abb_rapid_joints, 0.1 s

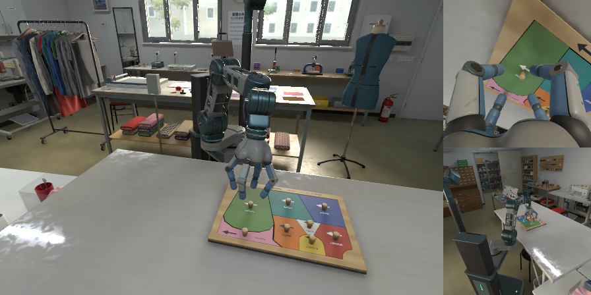R joints 71 -64 19 87 23 63 -58, 542 -286 83, 13 -20 -97, 87 49 2, 74, tips 0 -47 158, 46 0 157, 0 46 157, -47 0 157. Torso joints 580. Base. Camera 983 -679 516, -75 49 -45, 55 84 1
MoveAbsJ [71.0,-63.9,18.9,86.7,23.3,63.3,-58.0], vmax, fine, tool0;
g_MoveTo 74.1;
Set_thumb [0.0,-46.9,157.5];
Set_index [46.4,0.0,157.3];
Set_middle [0.0,46.2,157.5];
Set_ring [-46.9,0.0,157.2];
Set_torso [579.9];
Set_base [0.0,0.0,0.0];

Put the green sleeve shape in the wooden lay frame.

MoveAbsJ [75.6,-68.1,9.5,94.5,28.2,58.5,-58.2], vmax, fine, tool0;
g_MoveTo 75.4;
Set_thumb [0.0,-47.4,157.6];
Set_index [47.5,0.0,157.2];
Set_middle [0.0,47.5,157.5];
Set_ring [-47.6,0.0,157.4];
